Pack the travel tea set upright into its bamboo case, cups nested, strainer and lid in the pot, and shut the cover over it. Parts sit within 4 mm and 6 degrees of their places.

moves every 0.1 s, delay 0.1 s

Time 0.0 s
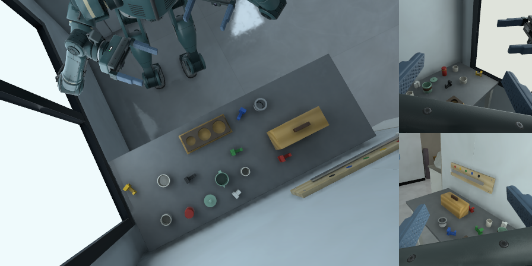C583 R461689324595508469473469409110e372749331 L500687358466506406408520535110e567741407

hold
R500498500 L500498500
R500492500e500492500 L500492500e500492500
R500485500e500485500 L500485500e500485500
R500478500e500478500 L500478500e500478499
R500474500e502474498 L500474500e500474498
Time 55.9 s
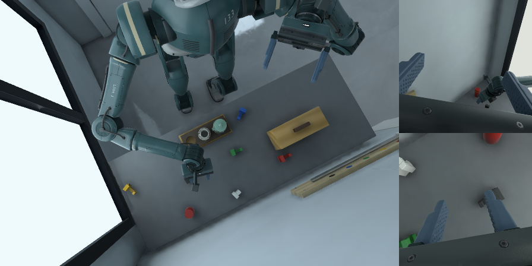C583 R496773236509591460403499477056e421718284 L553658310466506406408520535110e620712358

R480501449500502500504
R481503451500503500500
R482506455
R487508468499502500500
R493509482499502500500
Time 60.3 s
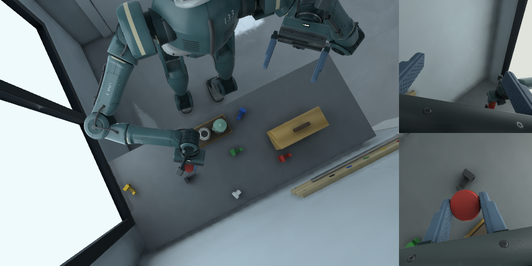C583 R486767253493590458401500516038e416716286 L553658310466506406408520535110e620712358

R502506555501508500500e508510500
R501516550501509500500e511512500
R501523542501510500500e514509498
R500524525501508500500e511507499
R500519510501505500500e506506500
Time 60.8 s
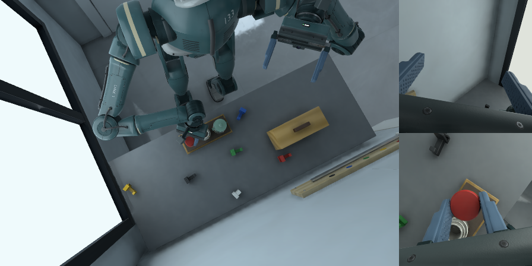C583 R486773278486591460405499532038e420722286 L553658310466506406408520535110e620712358

R500512502
R500504500500500500500
R500500500
hold
R500501500
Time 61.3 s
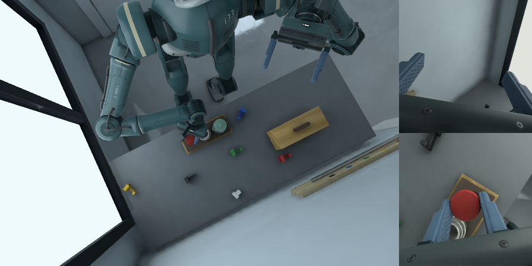C583 R486777279485591461406499534038e421723286 L553658310466506406408520535110e620712358

R500507501
R500514501
R500517501
R500516500
R500516500
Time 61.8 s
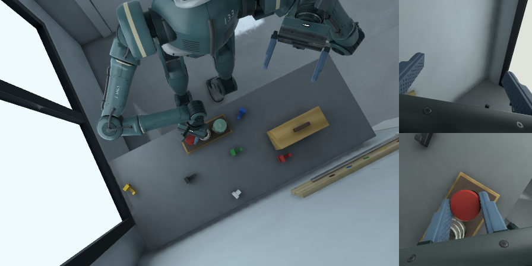C583 R486783279484591461406499534038e421725286 L553658310466506406408520535110e620712358

R500514500
R500508500
R500503500
R500502501500500501500
hold
